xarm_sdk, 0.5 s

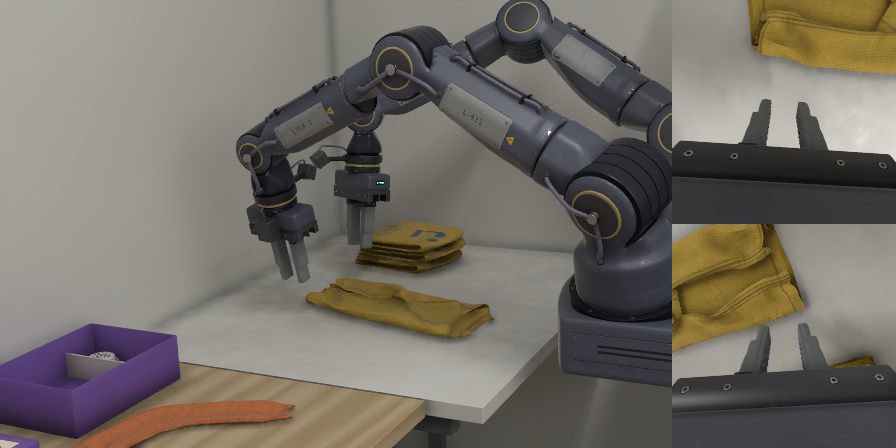R 609 -110 868, 2 13 -99, 88 -47 -4, 30. L 627 87 859, -5 -22 -97, -97 23 0, 28. Base. Camera -308 1589 1362, 48 -85 -23, -87 -48 -5
right.set_servo_cartesian([609.0, -109.9, 867.7, -177.5, -7.4, 61.6])
right.set_gripper_position(229)
left.set_servo_cartesian([627.0, 86.8, 859.3, 180.0, -13.1, -103.1])
left.set_gripper_position(213)
base.move(0.0, 0.0, 0.0)

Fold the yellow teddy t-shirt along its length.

right.set_servo_cartesian([620.8, -96.1, 841.4, -179.3, -7.0, 73.3])
left.set_servo_cartesian([637.7, 32.2, 839.0, 180.1, -9.3, -103.1])
